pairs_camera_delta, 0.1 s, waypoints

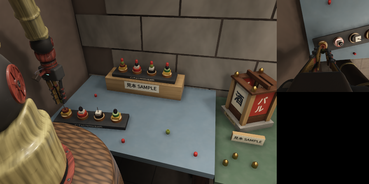R -363 33 951, 5 81 59, 93 17 -31, 17. Base. Camera 685, -5 -81 -58

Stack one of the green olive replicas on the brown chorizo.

position x=+1 y=+12 z=+8 rotation rx=-0.4 ry=+0.1 rz=-0.2 grip=-3 | base forward=+1 left=+0 turn_left=+0.0
